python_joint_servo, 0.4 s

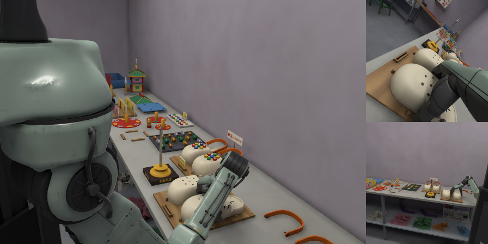R joints -71 26 99 32 -101 -54, 164 573 43, 7 6 -100, -72 70 0, 110, tips 19 -9 148, 27 122 150, 5 119 150, -17 120 146. Torso joints 542. Base. Camera 358 -283 667, -32 89 -33, 94 35 4
arm.servo_j([-1.233, 0.459, 1.723, 0.552, -1.771, -0.943])
arm.gripper.move(0.110)
arm.move_thumb(0.019, -0.009, 0.148)
arm.move_index(0.027, 0.122, 0.150)
arm.move_middle(0.005, 0.119, 0.150)
arm.move_ring(-0.017, 0.120, 0.146)
torso.move(0.542)
base.move(0.000, 0.000, 0.000)

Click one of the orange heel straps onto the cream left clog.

arm.servo_j([-1.232, 0.478, 1.743, 0.557, -1.804, -0.923])
arm.gripper.move(0.111)
arm.move_index(0.027, 0.121, 0.150)
arm.move_middle(0.005, 0.122, 0.150)
arm.move_ring(-0.017, 0.121, 0.145)
